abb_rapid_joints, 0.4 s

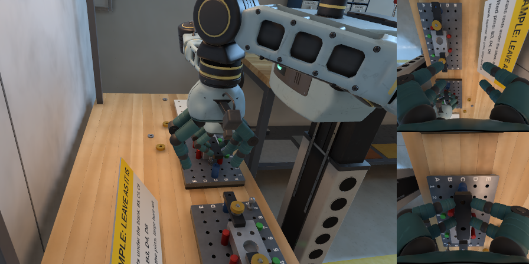R joints 81 9 -96 109 -101 86 -78, 312 55 81, 0 0 -100, 100 -1 0, 19, tips 19 -17 108, 19 18 108, -19 18 108, -19 -17 108. L joints 122 73 -108 118 -76 97 44, 403 301 251, 0 0 -100, 100 -1 0, 64, tips 19 40 124, 19 -39 124, -19 -40 124, -19 40 124. Torso joints 738. Base. Camera 513 667 516, -20 -84 -50, -98 18 9
T_ROB_R: MoveAbsJ [80.8,8.7,-96.1,109.0,-101.2,85.8,-78.5], vmax, fine, tool0;
T_ROB_R: g_MoveTo 19.0;
T_ROB_R: Set_thumb [18.6,-17.3,108.0];
T_ROB_R: Set_index [18.6,17.9,108.1];
T_ROB_R: Set_middle [-18.6,18.0,108.0];
T_ROB_R: Set_ring [-18.6,-17.3,108.1];
T_ROB_L: MoveAbsJ [122.2,72.6,-107.7,117.6,-75.7,97.3,43.7], vmax, fine, tool0;
T_ROB_L: g_MoveTo 63.6;
T_ROB_L: Set_thumb [18.7,40.3,123.9];
T_ROB_L: Set_index [18.6,-39.5,124.1];
T_ROB_L: Set_middle [-18.6,-39.5,123.7];
T_ROB_L: Set_ring [-18.6,39.9,124.0];
Set_torso [738.3];
Set_base [0.0,0.0,0.0];

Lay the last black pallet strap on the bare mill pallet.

T_ROB_R: MoveAbsJ [79.0,8.5,-98.7,107.6,-103.7,83.6,-79.0], vmax, fine, tool0;
T_ROB_R: g_MoveTo 4.4;
T_ROB_R: Set_thumb [18.6,-9.4,103.2];
T_ROB_R: Set_index [18.6,6.1,101.1];
T_ROB_R: Set_middle [-18.6,6.2,100.0];
T_ROB_R: Set_ring [-18.6,-5.6,100.1];
T_ROB_L: g_MoveTo 63.7;
T_ROB_L: Set_thumb [18.7,40.5,123.9];
T_ROB_L: Set_middle [-18.6,-39.3,123.5];
T_ROB_L: Set_ring [-18.6,40.2,124.1];
Set_base [0.1,-0.1,0.0];
